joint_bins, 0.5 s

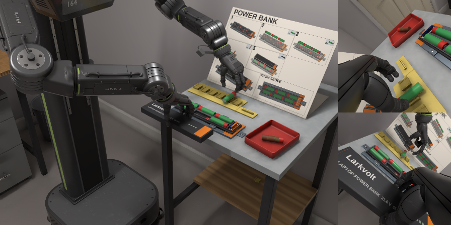R joints 54 25 -82 85 82 -49 -40, 456 19 88, 0 0 -100, 0 100 0, 52, tips 12 8 105, 17 72 105, 3 72 105, -11 73 102, -23 67 91. L joints -7 42 -11 108 24 -56 25, 451 318 67, 0 0 -100, -100 0 0, 43, tips 13 -12 105, 20 -67 105, 5 -67 105, -8 -33 56, -18 -32 50. Torso joints 840. Base. Camera 1063 -642 708, -57 60 -56, 73 68 -2

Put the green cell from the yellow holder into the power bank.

128 128 128 128 128 128 128 117 128 128 128 128 128 128 128 128 128 128 128 128 128 128 128 128 119 122 107 122 146 124 93 128 122 128 128 133 128 128 135 128 128 128 128 128 128 128 128 128 128 128
